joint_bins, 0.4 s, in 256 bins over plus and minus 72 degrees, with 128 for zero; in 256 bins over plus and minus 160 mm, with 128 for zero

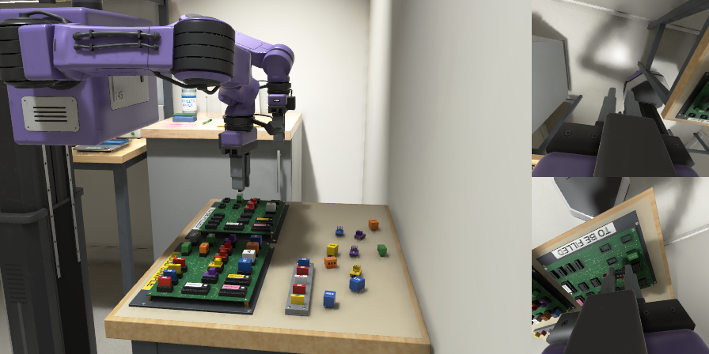R joints 91 8 76 105 -65 -92 -42, 349 65 72, 0 -1 -100, 23 97 -1, 18. L joints 163 75 7 123 71 88 -171, 402 365 127, 1 0 -100, 0 -100 0, 19. Torso joints 745. Base. Camera 560 -996 357, -14 96 -24, 99 14 -1

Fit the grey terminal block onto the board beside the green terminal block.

123 121 126 127 121 130 121 0 127 128 128 128 128 128 128 50 129 128 128 128
